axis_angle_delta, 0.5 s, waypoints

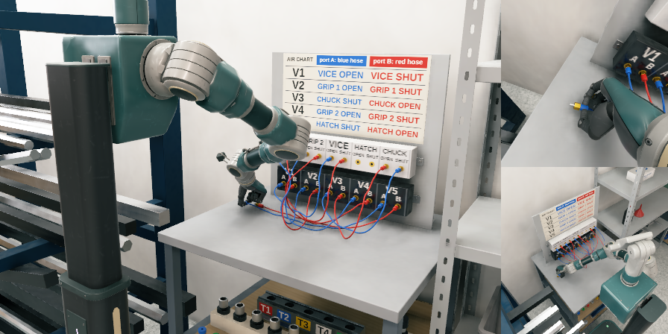R 589 93 11, 1 29 -96, 100 -7 -1, 0, tips 16 35 106, 21 55 107, 6 44 64, -10 41 57, -21 40 52. Base. Camera -649 -842 562, 78 57 -26, 59 -80 0

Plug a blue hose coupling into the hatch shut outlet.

position: 0.4 -2.8 10.2; rotation: 0.04 0.11 -0.99 15.8; thumb: 0.4 1.1 -0.5; index: 0.0 -0.9 -0.5; middle: 0.0 0.1 -0.1; ring: -0.1 0.1 -0.1; little: 0.0 0.1 -0.1
base: 0.0 0.0 0.0
